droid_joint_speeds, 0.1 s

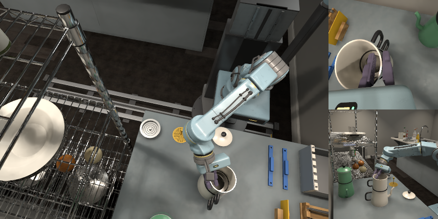R joints -1 28 -39 82 -87 -77 -66, 668 -135 174, 67 40 -63, 51 -86 -1, 15. Torso joints 302. Camera 799 -265 918, -44 -10 -89, -23 97 0

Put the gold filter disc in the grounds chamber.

[0.04, -0.17, -0.06, -0.05, -0.15, -0.12, 0.30, 0.79, 0.000]
